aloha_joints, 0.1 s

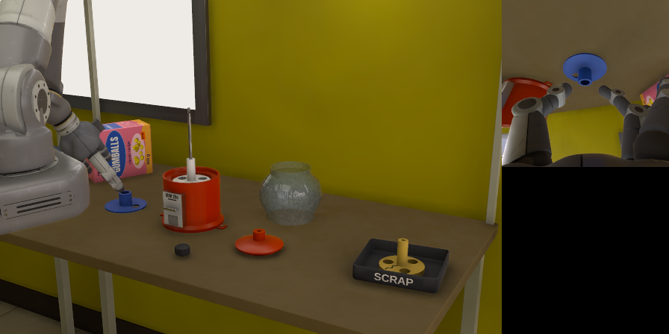R joints -47 42 18 116 -95 49 40, 429 405 75, 54 -7 -84, 18 98 4, 49, tips 0 -37 175, 30 124 157, 0 35 178, -30 119 162. Torso joints 728. Camera -275 -1084 591, 58 76 -29, 79 -61 -1
[-0.825, 0.738, 0.312, 2.019, -1.657, 0.860, 0.706, 0.32, 0.000, -0.037, 0.175, 0.030, 0.124, 0.157, 0.000, 0.035, 0.178, -0.030, 0.119, 0.162, 0.728]

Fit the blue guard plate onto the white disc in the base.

[-0.823, 0.747, 0.306, 2.019, -1.672, 0.850, 0.722, 0.32, 0.000, -0.037, 0.175, 0.030, 0.124, 0.157, 0.000, 0.035, 0.178, -0.030, 0.124, 0.156, 0.728]
